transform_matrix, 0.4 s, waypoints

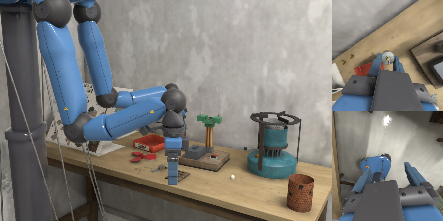R 444 -293 210, 0 0 -100, 0 -100 0, 94. L 472 506 134, 24 42 -87, 36 -88 -32, 35. Base. Camera 464 -1361 666, -4 97 -24, 100 4 0
right matrix: 1.000 0.000 0.002 0.444 0.000 -1.000 -0.001 -0.293 0.002 0.001 -1.000 0.210; gripper: 0.094
left matrix: 0.901 0.358 0.243 0.472 0.234 -0.876 0.422 0.506 0.364 -0.323 -0.874 0.134; gripper: 0.035
base: 0.000 0.000 0.000

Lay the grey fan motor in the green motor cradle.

left matrix: 0.958 -0.090 0.271 0.461 -0.239 -0.770 0.591 0.485 0.156 -0.631 -0.760 0.187; gripper: 0.026
